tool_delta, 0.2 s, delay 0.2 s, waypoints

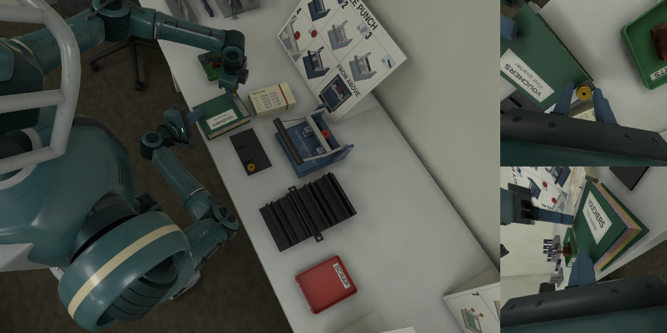R -115 889 541, 54 37 75, 15 84 -52, 0. L -9 882 624, 0 100 1, 38 -1 93, 34. Base. Camera 1745, 5 93 38, 100 -5 0

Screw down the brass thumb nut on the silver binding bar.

R498504502499499500501 L500500500500500445500 B500500500
